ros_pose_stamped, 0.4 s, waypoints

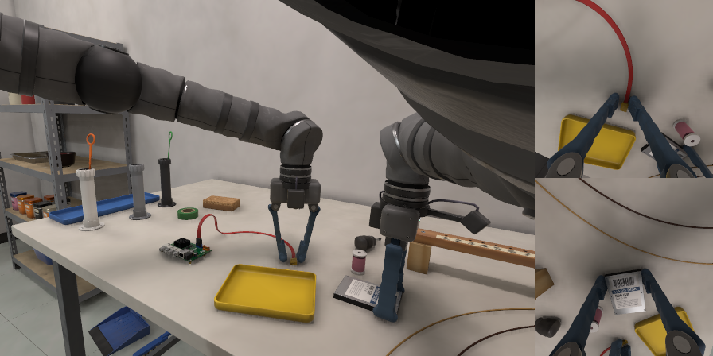R 673 -157 16, 0 2 -100, -99 -17 0, 68. L 680 50 17, 0 0 -100, 64 -77 0, 20. Camera 216 -283 300, 73 65 -20, 66 -75 2
right_pose: {position: {x: 0.6734, y: -0.1571, z: 0.0161}, orientation: {x: -0.765, y: 0.643, z: 0.009, w: 0.007}}
right_gripper: {position: 0.0684}
left_pose: {position: {x: 0.6796, y: 0.0504, z: 0.0166}, orientation: {x: -0.940, y: -0.341, z: 0.001, w: 0.001}}
left_gripper: {position: 0.0197}

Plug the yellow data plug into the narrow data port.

right_pose: {position: {x: 0.6734, y: -0.1572, z: 0.0152}, orientation: {x: -0.765, y: 0.643, z: 0.009, w: 0.008}}
right_gripper: {position: 0.0589}
left_pose: {position: {x: 0.6830, y: 0.0489, z: 0.0158}, orientation: {x: -0.957, y: -0.290, z: 0.000, w: 0.001}}
left_gripper: {position: 0.0127}
